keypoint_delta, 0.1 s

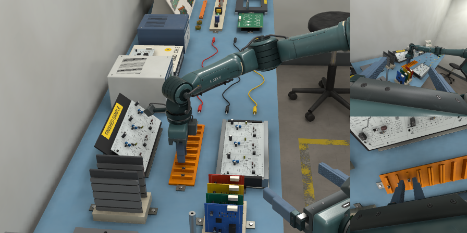R -26 838 1109, 1 100 1, 14 -1 99, 21. L 178 560 649, -49 7 87, 87 0 49, 110. Base. Camera 881, -3 54 84, 100 5 0

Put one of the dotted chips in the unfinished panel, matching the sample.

R500502500499500499499500499 L500500500 B500500500
